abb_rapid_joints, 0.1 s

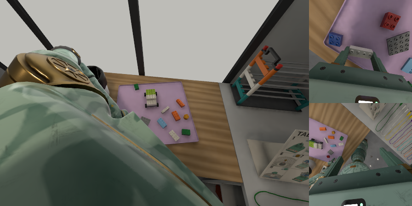R joints 128 34 -97 105 -98 116 -148, 390 -130 521, 0 0 -100, 0 -100 0, 110. L joints 33 72 -106 130 35 -67 4, 125 304 42, 1 0 -100, 98 -18 1, 63. Torso joints 420. Base. Head 47 56. Camera 88 52 685, 38 41 -83, 73 -68 0
T_ROB_R: MoveAbsJ [127.8,33.9,-97.2,105.1,-98.2,116.2,-148.2], vmax, fine, tool0;
T_ROB_R: g_MoveTo 110.0;
T_ROB_L: MoveAbsJ [33.0,72.0,-105.5,130.0,35.0,-67.2,3.6], vmax, fine, tool0;
T_ROB_L: g_MoveTo 62.7;
Set_torso [420.1];
Set_base [0.0,0.0,0.0];
Set_head [47.3,56.2];

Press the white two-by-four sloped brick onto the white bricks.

T_ROB_L: MoveAbsJ [40.6,75.2,-103.2,131.1,47.3,-67.9,-9.1], vmax, fine, tool0;
T_ROB_L: g_MoveTo 51.4;
Set_base [0.1,-0.1,0.0];
Set_head [47.4,56.2];
